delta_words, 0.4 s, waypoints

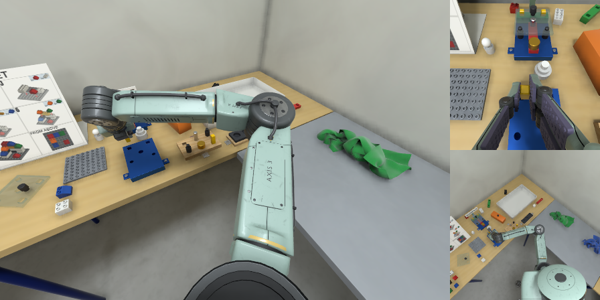R -346 387 481, -33 75 58, 87 0 50, 13. Base. Camera 485, 0 70 71, 100 0 0

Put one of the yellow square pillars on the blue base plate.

R left 10 down 27 near 2 tipaway 0 close 6 B500500500
